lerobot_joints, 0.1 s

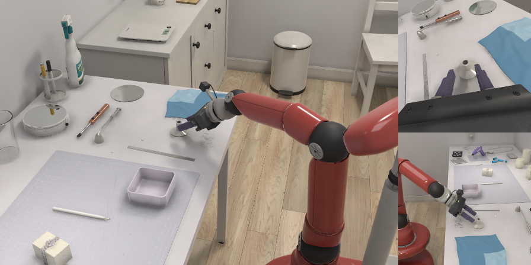R joints 82 -8 44 112 48 31 126, 518 -239 48, 77 -22 -59, -27 -96 0, 45. Torso joints 174. Camera 147 997 909, 21 -79 -57, -97 -25 -1
{"j1.pos": 82.4, "j2.pos": -8.2, "j3.pos": 43.6, "j4.pos": 111.7, "j5.pos": 48.3, "j6.pos": 30.6, "j7.pos": 126.4, "grip.pos": 41, "t1.pos": 173.6}

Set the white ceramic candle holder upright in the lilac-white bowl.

{"j1.pos": 82.0, "j2.pos": -4.8, "j3.pos": 46.0, "j4.pos": 111.6, "j5.pos": 45.9, "j6.pos": 26.3, "j7.pos": 127.7, "grip.pos": 41, "t1.pos": 173.6}
